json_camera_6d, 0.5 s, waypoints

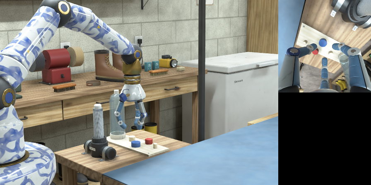R -21 114 1613, 2 98 18, -64 -12 76, 48, tips 0 -32 146, 28 16 147, -27 16 146. Base. Camera 515, -2 -98 -19
{"arm": {"position": [-0.021, 0.114, 1.613], "rotation": [-0.767, 0.129, -0.628, -0.641, -0.123, 0.758], "gripper": 0.048, "thumb": [0.000, -0.032, 0.146], "index": [0.028, 0.016, 0.147], "middle": [-0.027, 0.016, 0.146]}, "base": [0.000, 0.000, 0.000]}

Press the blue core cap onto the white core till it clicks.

{"arm": {"position": [-0.013, 0.146, 1.618], "rotation": [-0.759, 0.155, -0.632, -0.650, -0.132, 0.748], "gripper": 0.048, "thumb": [0.000, -0.032, 0.146], "index": [0.028, 0.016, 0.147], "middle": [-0.027, 0.016, 0.146]}, "base": [0.000, 0.000, 0.000]}
